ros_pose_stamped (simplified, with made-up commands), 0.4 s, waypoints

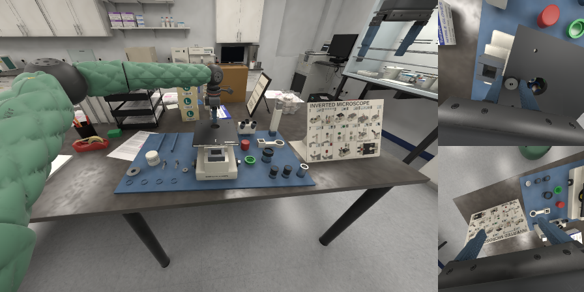R 678 -528 1377, 0 0 -100, 0 100 0, 110. L 855 1 1070, 0 0 -100, -100 -9 0, 35. Base. Head -1 36. Camera 150 -6 1417, 80 -2 -60, -3 -100 0
right_pose: {position: {x: 0.6777, y: -0.5279, z: 1.3769}, orientation: {x: 0.000, y: -1.000, z: -0.001, w: 0.001}}
right_gripper: {position: 0.1100}
left_pose: {position: {x: 0.8555, y: 0.0008, z: 1.0698}, orientation: {x: -0.737, y: 0.676, z: 0.001, w: 0.000}}
left_gripper: {position: 0.0352}
base: {forward: 0.0000, left: 0.0000, turn_left: 0.000}
head: {pan: -0.025, tilt: 0.635}

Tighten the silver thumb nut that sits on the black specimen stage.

right_pose: {position: {x: 0.6777, y: -0.5281, z: 1.3769}, orientation: {x: 0.000, y: -1.000, z: 0.000, w: 0.001}}
left_pose: {position: {x: 0.8556, y: 0.0004, z: 1.0700}, orientation: {x: -0.736, y: 0.677, z: 0.001, w: 0.000}}
left_gripper: {position: 0.0002}
base: {forward: 0.0001, left: -0.0007, turn_left: 0.001}
head: {pan: -0.029, tilt: 0.633}
